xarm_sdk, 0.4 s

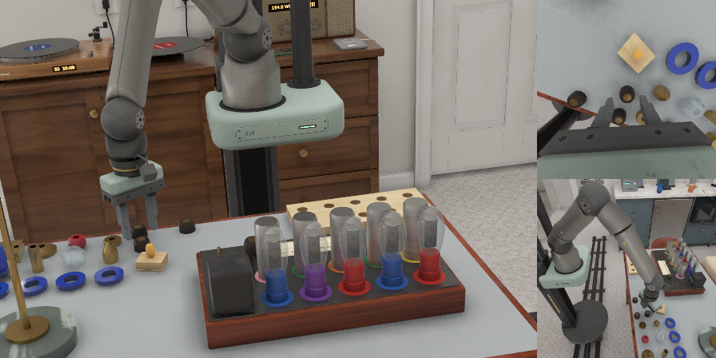R 470 -285 45, 0 0 -100, 50 -86 0, 46. Base. Camera 1767 -186 675, -91 11 -39, 15 99 -7
arm.set_servo_cartesian([469.8, -284.6, 44.7, -179.8, 0.1, 30.2])
arm.set_gripper_position(358)
base.move(0.0, 0.0, 0.0)

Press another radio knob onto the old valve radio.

arm.set_servo_cartesian([471.1, -284.7, 36.8, -179.8, 0.2, 30.1])
base.move(0.0, 0.2, 0.0)
